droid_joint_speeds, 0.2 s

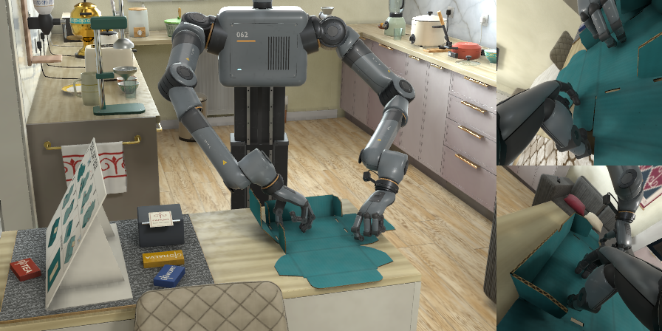R joints 68 24 -105 55 -34 35 88, 528 61 899, 5 1 -100, -13 99 1, 44, tips 17 16 124, 26 76 125, 6 77 124, -13 40 67. L joints 17 50 -40 89 58 -31 -23, 583 272 883, 17 5 -98, -71 70 -9, 29, tips 16 -15 108, 27 -77 109, 6 -44 75, -13 -40 67. Torso joints 826. Base. Camera 2188 -128 1686, -94 4 -34, 4 100 0

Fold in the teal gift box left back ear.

[0.01, -0.01, -0.01, 0.01, -0.01, -0.01, 0.02, 0.45, 0.000, 0.000, 0.000, 0.000, 0.002, 0.005, 0.000, 0.000, 0.000, 0.000, 0.000, 0.000, -0.06, 0.04, 0.04, 0.07, 0.02, 0.08, -0.01, 0.72, 0.000, 0.000, 0.000, 0.002, -0.005, 0.002, 0.000, 0.000, 0.000, 0.000, 0.000, 0.000, 0.000, 0.000, 0.000, 0.00]
